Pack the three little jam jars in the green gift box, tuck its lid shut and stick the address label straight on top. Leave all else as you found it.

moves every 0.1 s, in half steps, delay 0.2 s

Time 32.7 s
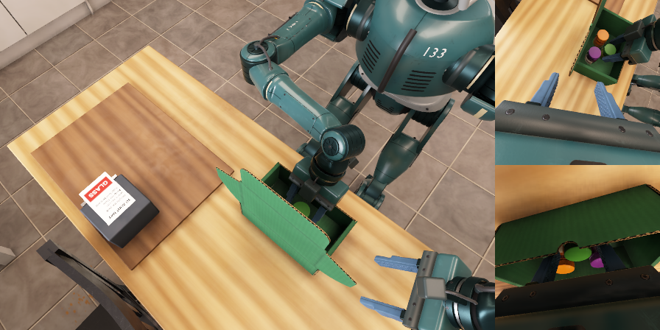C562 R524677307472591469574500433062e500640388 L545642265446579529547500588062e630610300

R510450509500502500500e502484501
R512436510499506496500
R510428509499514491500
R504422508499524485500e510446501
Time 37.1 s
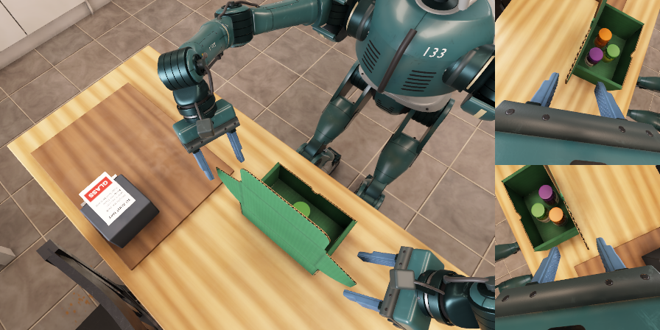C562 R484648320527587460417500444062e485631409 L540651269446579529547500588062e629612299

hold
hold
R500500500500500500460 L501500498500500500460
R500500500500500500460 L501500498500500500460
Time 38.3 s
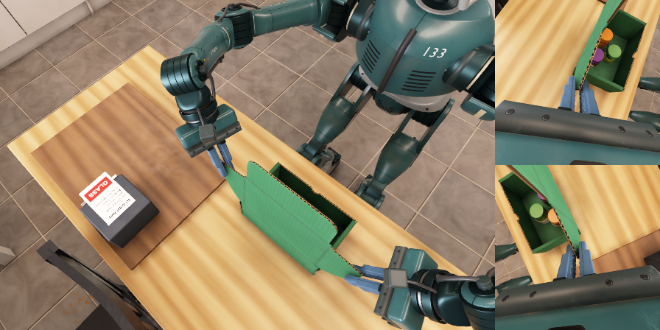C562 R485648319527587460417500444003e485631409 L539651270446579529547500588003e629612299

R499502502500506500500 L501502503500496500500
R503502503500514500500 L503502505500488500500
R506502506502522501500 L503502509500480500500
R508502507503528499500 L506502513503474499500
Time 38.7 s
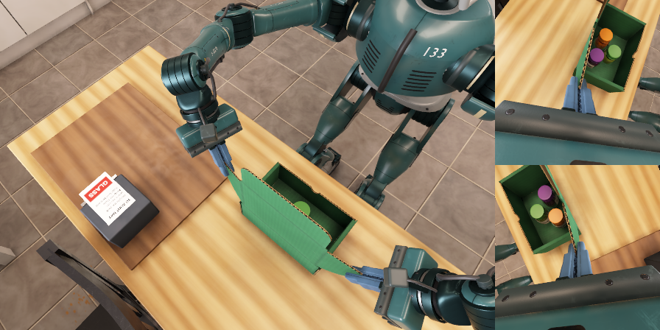C562 R485648320526587458415500447002e484632410 L540651270444579526543500590002e632612299

R513502506503534499500 L505502516503468499500e546486506
R515502507502536501500 L505502518501464498500e547492504
R515502505502538501500 L504502520501462498500e540488506
R515502505503540499500 L502502520503462499500e532486510
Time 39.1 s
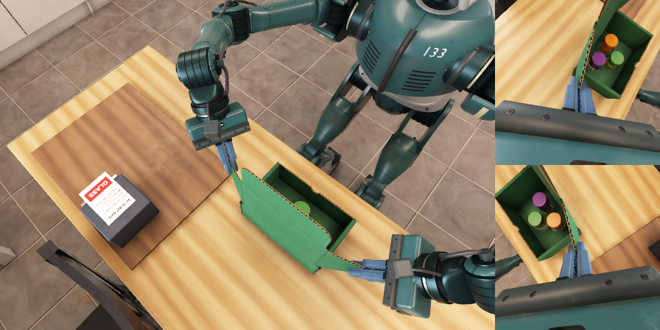C562 R488648321515587453405500468002e482632415 L541651273439579513521501598002e641609300

R518502504503540499500 L502504520503462499500e524486510
R518500502503540499500 L500504521503462499500e517490507
R517500499503540499500 L500504521503462499500e509490505
R518500497503540499500 L498504520503462499500e503490505
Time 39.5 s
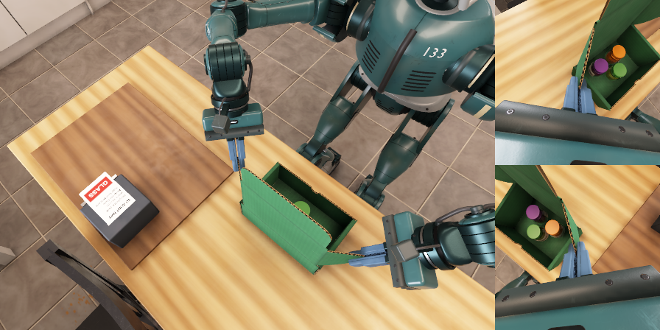C562 R492648322501587451400500497002e481631418 L541651277438578494492501600002e647605302

R518500497503540499500 L496504520503462499500e493484508
R520500498503540499500 L494504519503462499500e484482510
R518500495503538499500 L492504518503462497500e478480510
R519500493503538499500 L492506518503462497500e470484507
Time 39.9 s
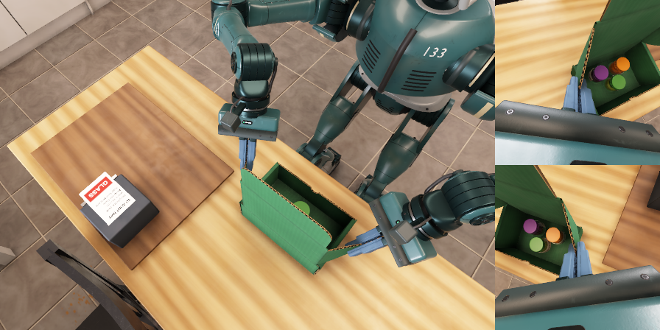C562 R495648321489587452403500523002e482627415 L540651281441578479467501594002e646602304

R517500493503538499500 L490506518503462499500e466484508
R518500491503538499500 L490506518503462499500e460478514
R516500490500536500500 L489506515503464499500
R515502492497532501500 L489508515500468500500
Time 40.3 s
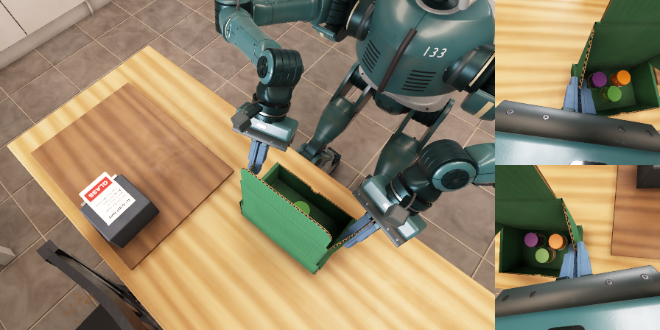C562 R499648320475587458413500550002e486624409 L538651284449578463441500581002e640597307

R514504496494526504500 L493510515497474503500
R515506500489518507500 L498514514493480508500e485500501
R515512505485512514500 L504520514488488513500e499512491
R513516511479506519500 L509524511482494517500e506516487
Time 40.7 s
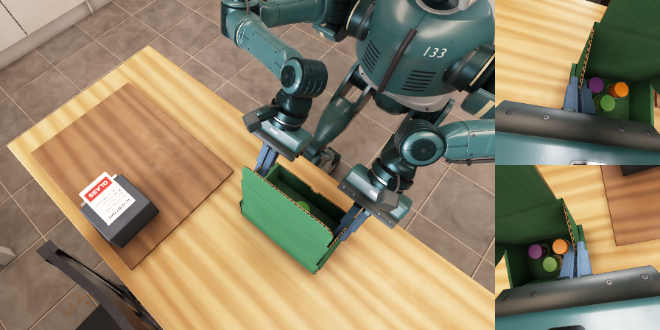C562 R502649319464585461427500568002e489622406 L537651287456575450425500566002e634593310

R514520515476500522500 L511528512479498519500e509526480
R512524514476498524500 L512530510477500520500e503532476
R513526512478500524500 L512532510477500520500
R511526512478500524500 L510532507477500520500
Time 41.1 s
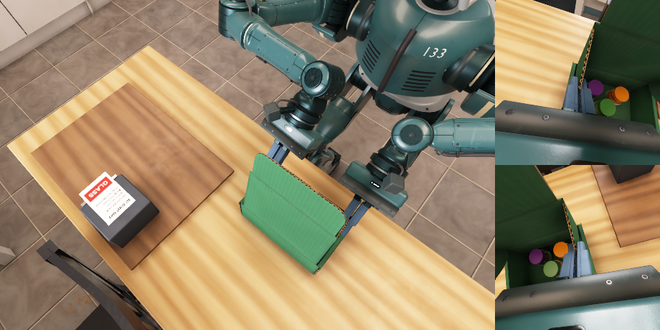C562 R505653321451570448429502571002e486625410 L538655290448557437422499563002e635598306

R510528509478500522500 L508532507479498521500
R508526509481500521500 L507532504479498519500
R506524506484500518500 L505528504482500515500
R505520504489500513500 L504524501488500511500e478522491
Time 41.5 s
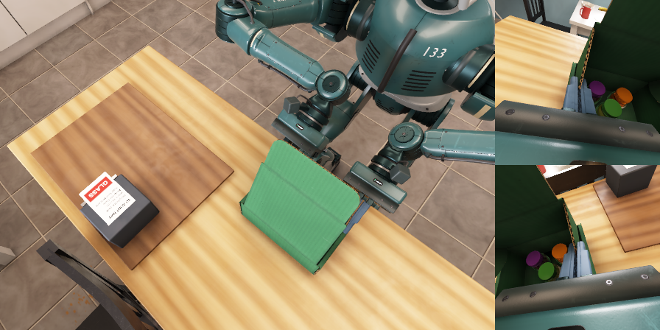C562 R507658324440549436429504570002e484629410 L540660292440534428423497563002e631605302

R504514501495500509500 L502518501494500506500
hold
hold
hold
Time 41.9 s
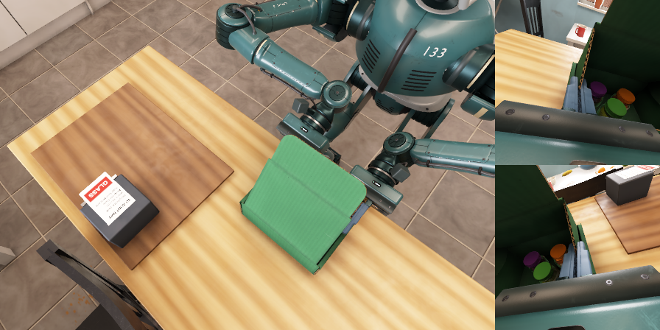C562 R508661325436536432428505569002e484631409 L541663293437520425423497564002e627609301

R501502498504500499540
R501502498504500499540
R501502498504502499540
R498500499502502501540
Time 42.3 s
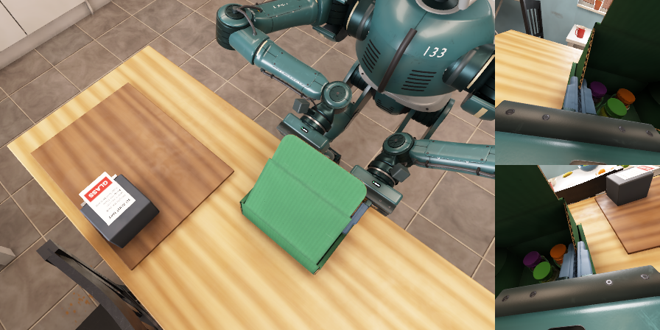C562 R508661325437537432428504569012e484631409 L541663293437520425423497564002e627609301

hold
hold
hold
hold
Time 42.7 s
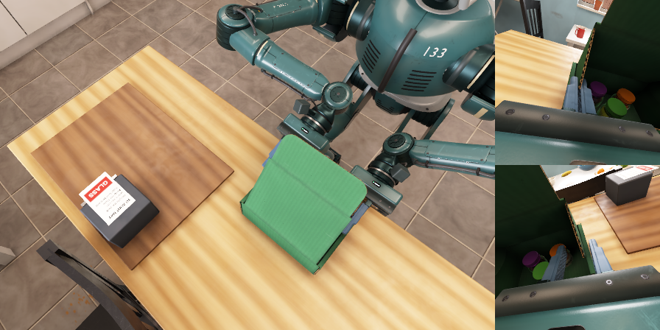C562 R508661325436537433429504570048e485631409 L541663293437520425423497564002e627609301

R505494510502498501500
R512478527506494502500
R515462545511488504500
R510452554517482505500e484456558
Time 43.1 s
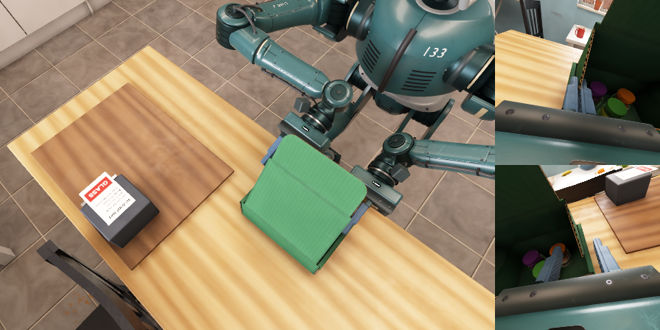C562 R509659328437538432427502569052e484630410 L541663293437520425423497564002e627609301

R497454547523478507500
R483462532525476508500
R474472521527476509500
R470476516527476509500
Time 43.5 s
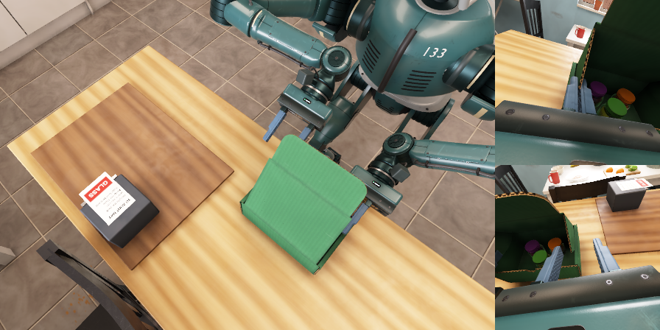C562 R509650338445545429418488556052e481622424 L541663293437520425423497564002e627609301

R469476513526474510500
R470476509526474510500
R472476504528474511500
R475476498528474511500
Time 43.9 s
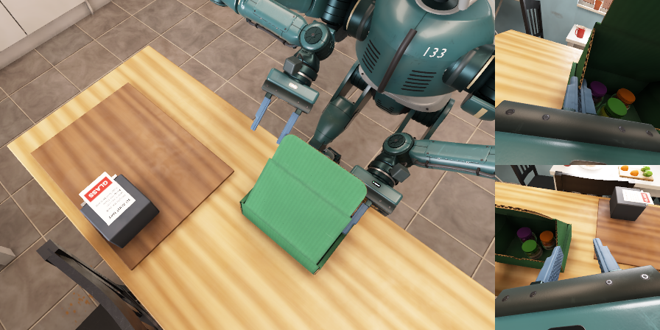C562 R503645340455555430411472535052e479620437 L541663293437521425423497564002e627609301

R479478493527474509500
R482478490527476509500
R486478485526476510500
R488476477526474510500
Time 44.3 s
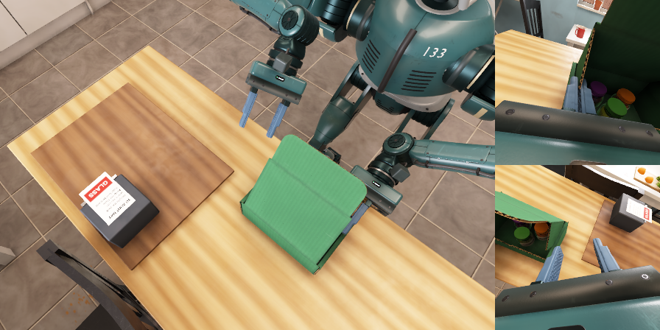C562 R497639339464568436409459508052e480617439 L541663293437521425423497564002e627609301

R492476472526474510500
R493478468526474510500
R496478467528474511500
R498478466526474510500
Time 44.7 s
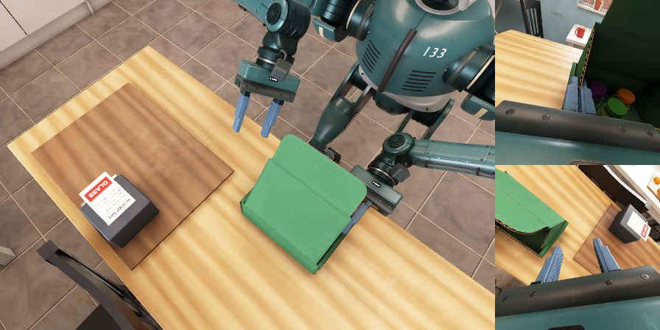C562 R496634333470577444413453482052e482613432 L541663293437521425423497564002e627609301

R503478463525474512500e529470448
R508480463525474512500
R520480458526476510500
R534484452526476510500
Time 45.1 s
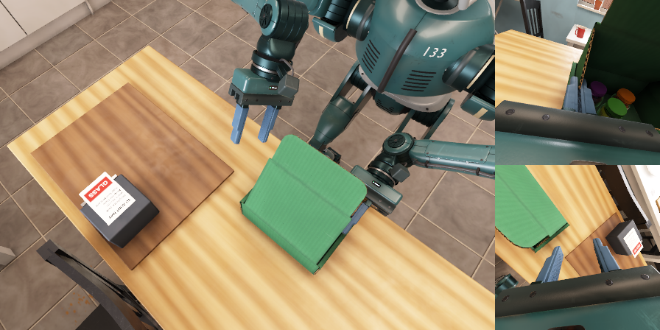C562 R496630326473584453422452459052e488607420 L541663293437521425423497564002e627609301

R560488444524476510500
R585496437520480509500
R594502444517484507500
R587508458513486506500
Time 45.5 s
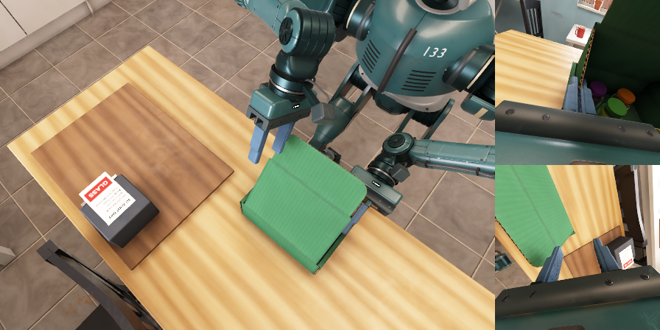C562 R509628314474590465434457439052e502603402 L541663293437521425423497564002e627609301

R567514481509492505500
R542522505
R526532519
R517540520
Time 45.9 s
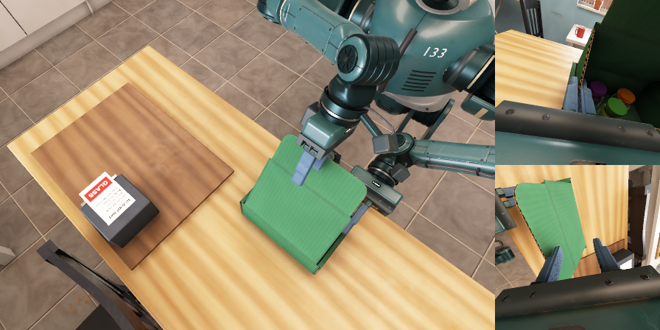C562 R523630310473591470440459432052e511602393 L541664293437521426423497564002e627609301

R512546514
R506552508
R500554500
R492552491
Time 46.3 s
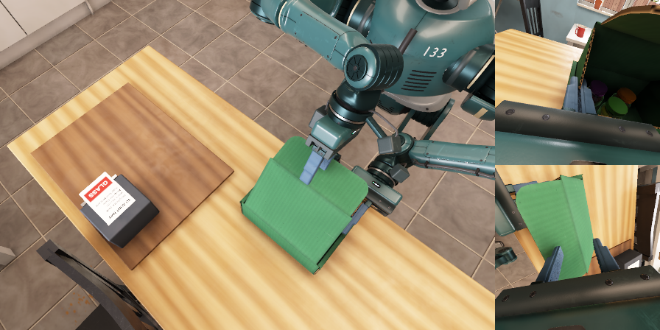C562 R526639313473591469439459432051e506604395 L541664293437521426423497564002e627609301

R488548486506498496500
R484542484514498488500
R485536482521500481500
R484530484524500478500
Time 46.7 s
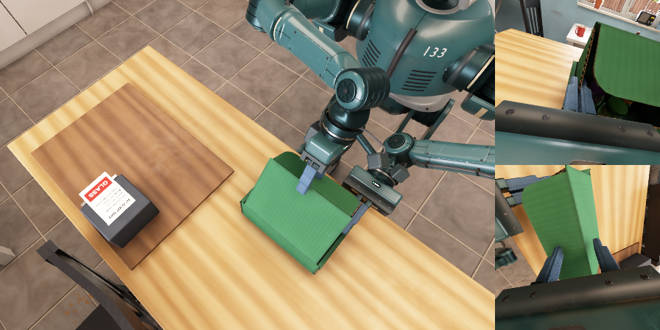C562 R525648311477594474438465429052e505609393 L541664293437521426423497564002e627609301

R486526485523500480500
R489520488518500485500
R492512493509500490500
R495508496
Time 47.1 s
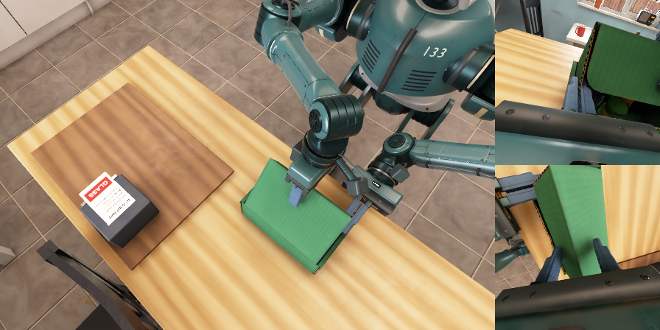C562 R522652309491599490435486425052e510614386 L541664293437522426423497564002e627609301

R495506496500502500500
hold
hold
hold
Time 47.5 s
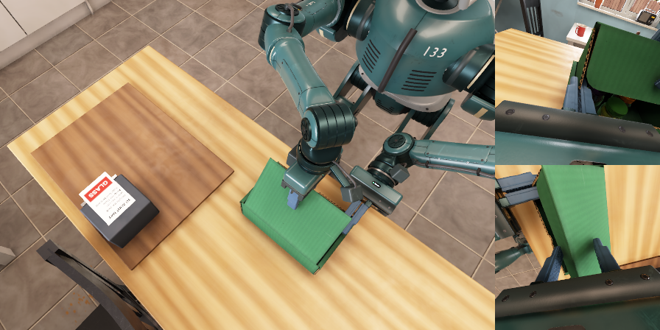C562 R522653308493599492434489425052e511615385 L541664293437522426423497564002e628609301

R497502497499500502504 L501502498502498501518
hold
hold
hold
hold
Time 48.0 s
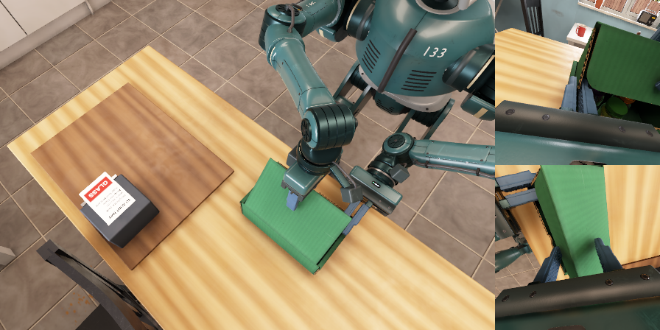C562 R522653308493599492434489425057e511615385 L540664293437522426423497564015e627609301

R496502499500500500497
R496502499500500500496
R498504499500500500509
L509502505
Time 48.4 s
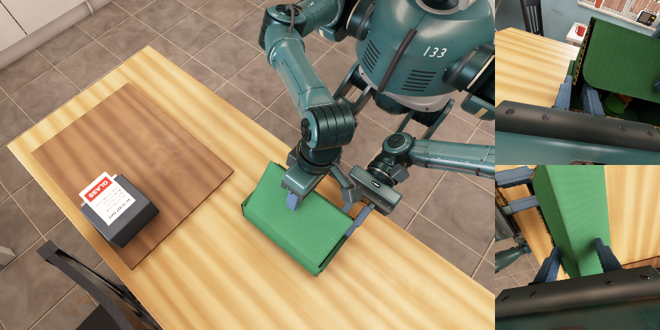C562 R522652308493599491435489425054e511615385 L540664293437522426423496564019e627609301

L522502522501496498500
R498502499 L535502536501494498500
L541500542501494498500e492492506
R496506499499500504500 L545496529506490494500e508484507
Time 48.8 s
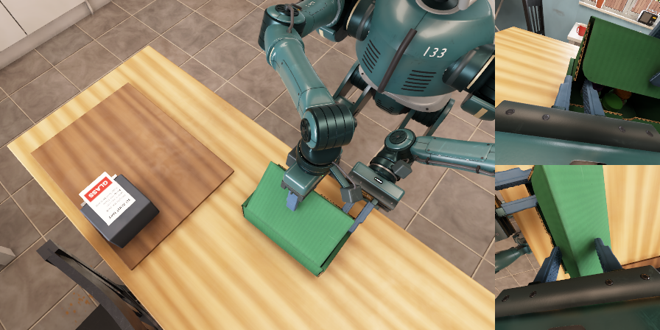C562 R522653308493599491435489425056e511615385 L544664297438522424422496563020e627609301

R492516499496496505500 L550490501516484488500e538478506
R493522502491496510500 L548484482524482485500e563476506
R496526505483498513500 L545482472525484481500e573476509
R502528507479500519500 L539484469524490476500e577482510
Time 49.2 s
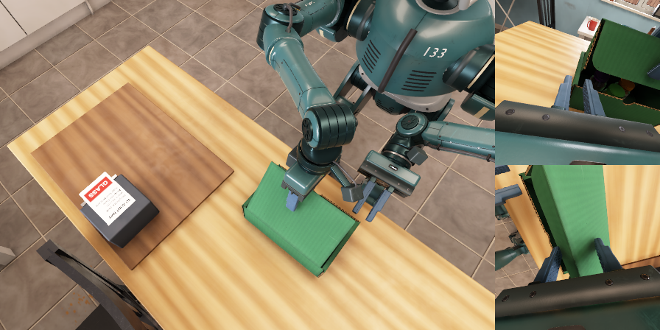C562 R522654308489599487437483424056e508615387 L555662299448535422416496554020e634605302

R504528508476500522500 L531484468523500474500e576488512
R506530508474500521500 L519486473519512473500
R504530508474500521500 L509488478512522475500
R506526508 L502492482510528476500e545524496
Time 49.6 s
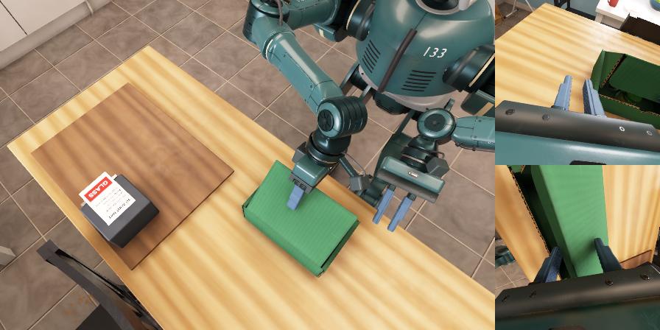C562 R523660310475592470441461429057e501614394 L561659292457556429416504554020e650602304

R508518509505500497500 L497494484507530477500e536526493
R509512511520500483500 L494496486505532478500
R510510514526500477500 L495494488502532480500
R510508514529500476500 L495494488502532480500
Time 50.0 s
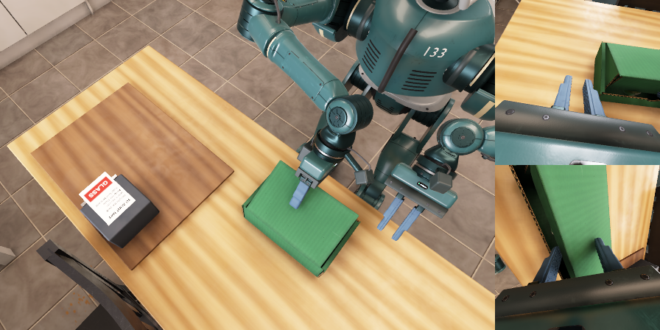C562 R524663312476593471441462429058e500615394 L561657288454569444433515573020e658606304

R513510512529500474500 L495496488505532478500
R511516512529500476500 L495496488505532478500
R511520512526500477500 L495496488505532478500
R510522509521500481500 L497496489502532480500
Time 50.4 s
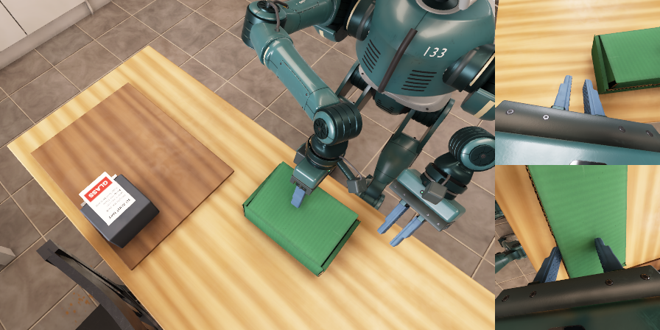C562 R526665314492599490437487424056e503618390 L560656286454578457455521587020e660607304

R506520506514500488500 L497494489502532480500
R505518504508500494500 L498494487505532478500
R503518503506500496500 L496496486505532478500
R503514503 L497496489504532480500
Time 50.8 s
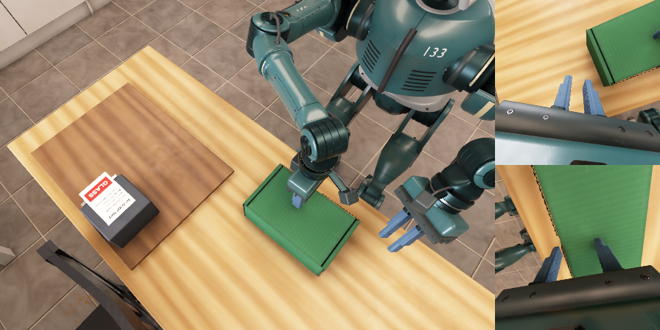C562 R527668315499600499436498423056e504622388 L560655283458586470481523595020e658608303

R503516503 L498496487504532480500e473494498
R503508503 L498496487503532478500
R503494503 L498494487503532478500
R503480503 L499496485504532480500
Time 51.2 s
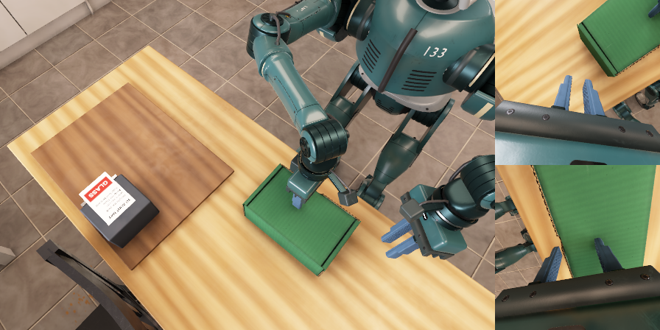C562 R527668315499600498436498423057e504622388 L559654281465592481504522597020e653607302

R502470501 L500494485504532480500
R500474500 L500494487505530478500
R500488500 L500494487503530478500
R500496500 L500494485502532480500
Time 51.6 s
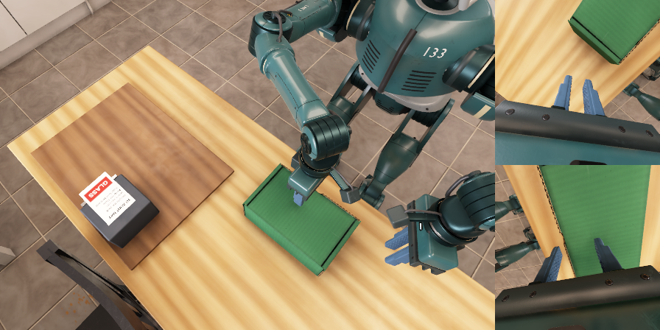C562 R527663316500600500436500423056e506620387 L559653278479597492533515593020e644607301

L500494485504532480500
L500494485504530480500
L500494485504528480500
L502496488503524484500
